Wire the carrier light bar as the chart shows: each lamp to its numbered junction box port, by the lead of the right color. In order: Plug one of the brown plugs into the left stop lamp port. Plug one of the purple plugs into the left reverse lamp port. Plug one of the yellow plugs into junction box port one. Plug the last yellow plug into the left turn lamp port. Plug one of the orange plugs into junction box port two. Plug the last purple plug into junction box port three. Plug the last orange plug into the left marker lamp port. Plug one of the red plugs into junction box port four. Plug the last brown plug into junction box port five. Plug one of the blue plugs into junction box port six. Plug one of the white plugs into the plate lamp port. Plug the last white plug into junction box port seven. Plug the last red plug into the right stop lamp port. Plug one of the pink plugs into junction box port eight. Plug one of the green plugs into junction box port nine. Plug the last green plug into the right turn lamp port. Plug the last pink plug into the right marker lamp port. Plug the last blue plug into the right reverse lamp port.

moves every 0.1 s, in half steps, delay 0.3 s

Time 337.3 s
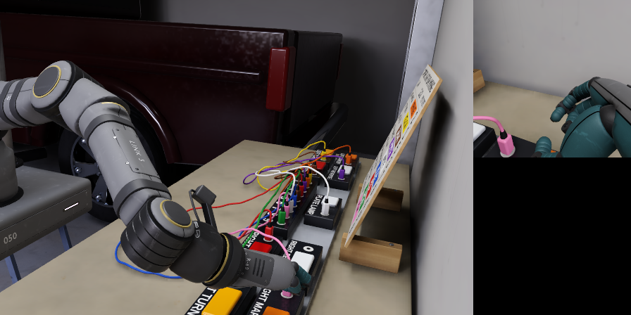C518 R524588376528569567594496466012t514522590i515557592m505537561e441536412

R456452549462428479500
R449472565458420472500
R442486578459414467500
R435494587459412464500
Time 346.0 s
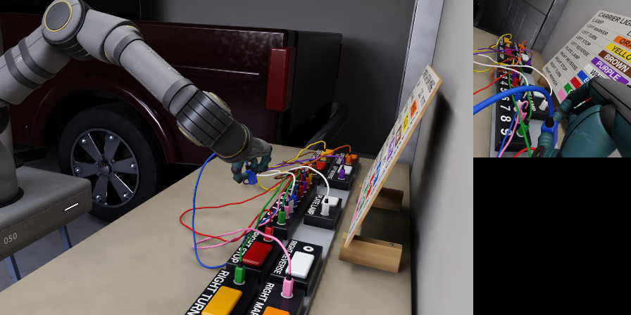C518 R517573433502590545584474548004t515527591i515549592m505538552e436512440

R555554476530564521500
R545558480528556517500
R540566483525550514500
R534572486520542511500
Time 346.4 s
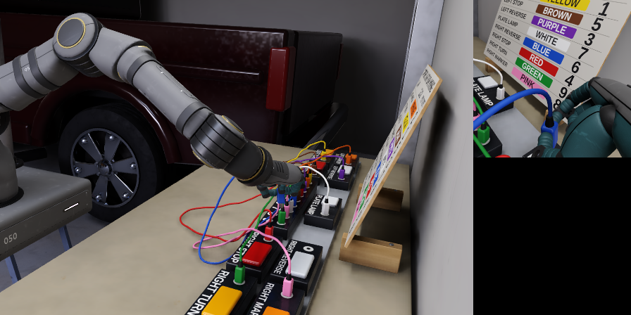C518 R530580429509580559599486503004t515527591i515549592m505538552e440518439

R527574487514530509500
R520562492508520506500
R510540493504510501500t502517490i504484489
R504520496t501513493i503488493
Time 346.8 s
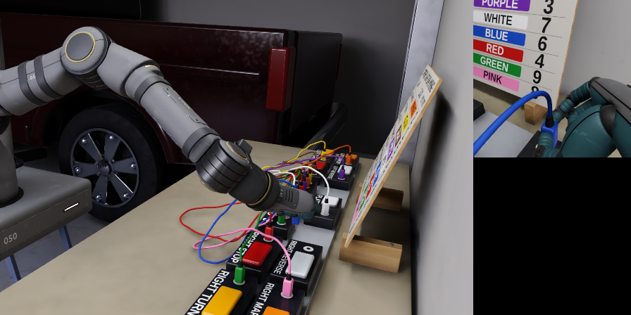C518 R537589426520572566597497474004t515527591i515549592m505538552e443524438

Rt501508495i502491495
hold
hold
Rt500509496
